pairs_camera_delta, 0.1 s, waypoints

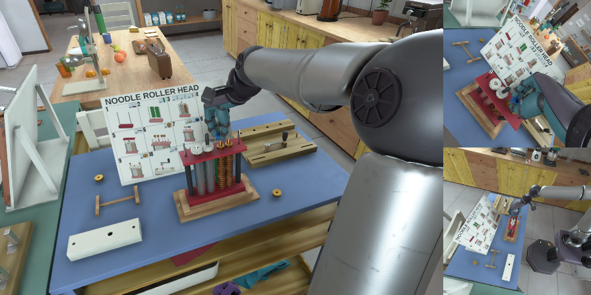R -6 -38 700, 4 80 60, -64 -44 63, 14, tips 15 32 124, 21 59 125, 4 63 125, -12 55 122, -28 58 110. Base. Camera 645, -3 -79 -61

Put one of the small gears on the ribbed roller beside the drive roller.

position x=-1 y=+5 z=+5 rotation rx=+1.5 ry=+0.6 rz=-0.8 grip=-13 thumb thumb_x=+0 thumb_y=+11 thumb_z=-3 index index_x=-1 index_y=-5 index_z=-2 middle middle_x=+0 middle_y=-5 middle_z=-2 ring ring_x=+0 ring_y=+0 ring_z=+0 little little_x=+0 little_y=+0 little_z=+0 | base forward=+0 left=+1 turn_left=+0.0
